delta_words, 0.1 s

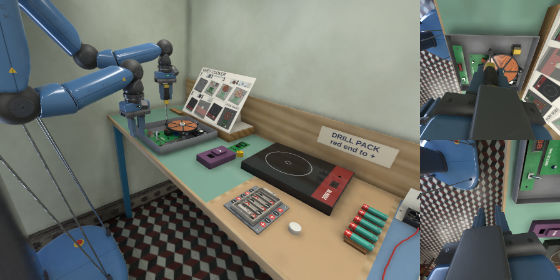R -253 324 707, 0 100 0, 66 -1 76, 24. L -204 256 1013, 1 100 0, 85 -1 52, 30. Base. Camera 1295, 3 43 90, 100 -7 0

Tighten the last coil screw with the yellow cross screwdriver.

R right 1 away 1 tipaway 0 L left 2 down 6 cw 28 close 30 B500500500
